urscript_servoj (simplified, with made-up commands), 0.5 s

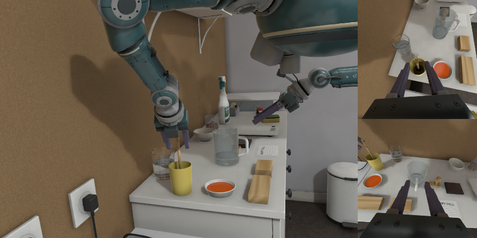R joints -7 42 -37 122 -157 33 5, 308 -62 165, 58 58 -57, 71 -71 1, 40. L joints 77 92 -138 126 -27 -16 -92, 254 261 154, 58 -33 -75, -50 -87 0, 40. Torso joints 695. Camera -457 563 393, 90 -39 -21, -42 -91 -8
right: servoj([-0.1240, 0.7327, -0.6486, 2.1306, -2.7421, 0.5797, 0.0815])
right: rq_move(129)
left: servoj([1.3444, 1.6134, -2.4025, 2.1917, -0.4751, -0.2744, -1.5971])
left: rq_move(128)
set_torso([0.695])

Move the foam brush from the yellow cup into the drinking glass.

right: servoj([-0.1242, 0.7322, -0.6496, 2.1281, -2.7417, 0.5770, 0.0806])
left: servoj([1.0157, 1.3835, -2.1251, 2.0369, -0.6223, -0.3632, -1.3567])
